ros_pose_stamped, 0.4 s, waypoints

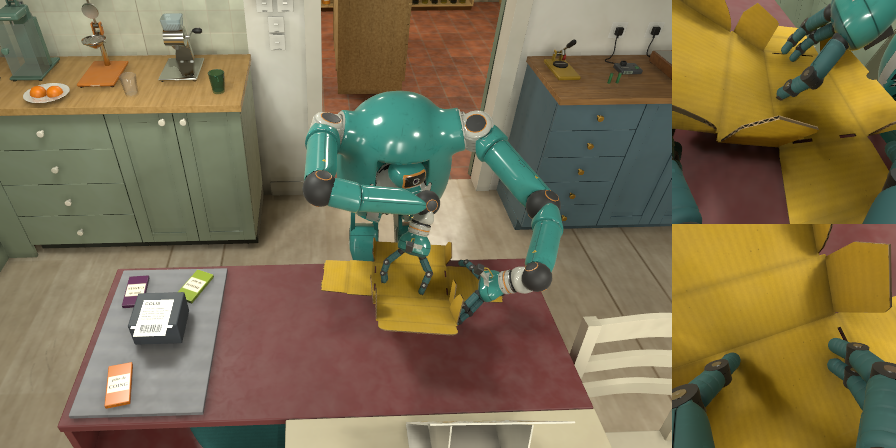R 488 -36 22, 48 -27 -83, -42 -91 6, 91, tips 0 -55 146, 12 53 147, -12 54 146. L 540 89 36, -35 -74 -58, -93 33 13, 126, tips 0 101 126, 12 -103 128, -12 -103 129. Base. Camera 1515 -277 1113, -76 4 -64, 5 100 0
right_pose: {position: {x: 0.4882, y: -0.0357, z: 0.0218}, orientation: {x: 0.936, y: -0.198, z: 0.276, w: 0.088}}
right_gripper: {position: 0.0908}
right_thumb: {thumb_x: 0.0000, thumb_y: -0.0545, thumb_z: 0.1456}
right_index: {index_x: 0.0115, index_y: 0.0531, index_z: 0.1466}
right_middle: {middle_x: -0.0115, middle_y: 0.0536, middle_z: 0.1462}
left_pose: {position: {x: 0.5405, y: 0.0891, z: 0.0360}, orientation: {x: 0.536, y: -0.709, z: 0.214, w: 0.406}}
left_gripper: {position: 0.1261}
left_thumb: {thumb_x: 0.0000, thumb_y: 0.1013, thumb_z: 0.1259}
left_index: {index_x: 0.0115, index_y: -0.1028, index_z: 0.1283}
left_middle: {middle_x: -0.0115, middle_y: -0.1026, middle_z: 0.1285}
base: {forward: 0.0000, left: 0.0000, turn_left: 0.000}

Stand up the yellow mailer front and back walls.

right_pose: {position: {x: 0.4896, y: -0.0365, z: 0.0075}, orientation: {x: 0.938, y: -0.198, z: 0.272, w: 0.084}}
right_gripper: {position: 0.0757}
right_thumb: {thumb_x: 0.0000, thumb_y: -0.0495, thumb_z: 0.1465}
right_index: {index_x: 0.0115, index_y: 0.0529, index_z: 0.1466}
right_middle: {middle_x: -0.0115, middle_y: 0.0316, middle_z: 0.1482}
left_pose: {position: {x: 0.4825, y: 0.1005, z: 0.0329}, orientation: {x: 0.513, y: -0.724, z: 0.232, w: 0.399}}
left_thumb: {thumb_x: 0.0000, thumb_y: 0.1020, thumb_z: 0.1251}
left_index: {index_x: 0.0115, index_y: -0.1027, index_z: 0.1283}
left_middle: {middle_x: -0.0115, middle_y: -0.1025, middle_z: 0.1286}
